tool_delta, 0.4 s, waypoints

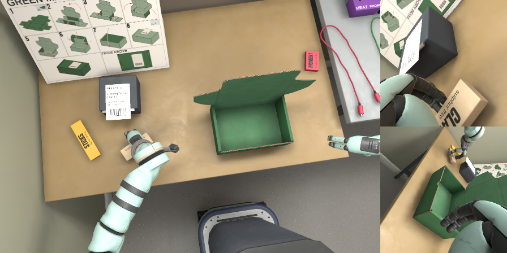R 419 815 113, 9 98 19, -98 5 20, 63, tips 13 1 104, 17 77 105, 3 77 105. L -171 959 131, -14 98 -16, 58 -5 -81, 36, tips 13 -14 104, 17 -63 105, 3 -63 105. Base. Camera 1810, 0 98 20, 100 0 0

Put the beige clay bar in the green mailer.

R500500500500500500501t500500500m500500500 L496501479500500500486t501486498i500509499m500505499 B500500500
